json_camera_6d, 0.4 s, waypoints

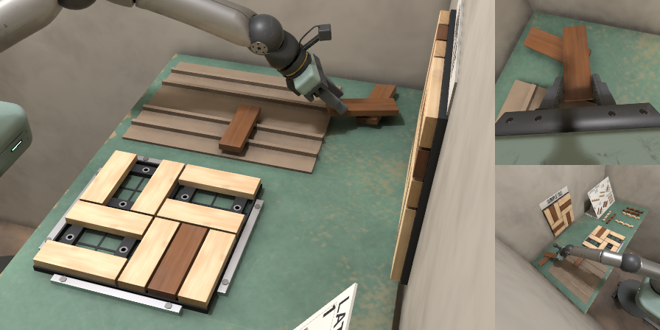R 189 -134 1272, 71 51 48, 7 64 -77, 45. Camera 765, -1 -77 -64
{"arm": {"position": [0.189, -0.134, 1.272], "rotation": [0.697, -0.580, -0.422, 0.067, 0.638, -0.767], "gripper": 0.045}}

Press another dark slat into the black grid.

{"arm": {"position": [0.156, -0.140, 1.281], "rotation": [0.701, -0.578, -0.419, 0.067, 0.638, -0.767], "gripper": 0.035}}
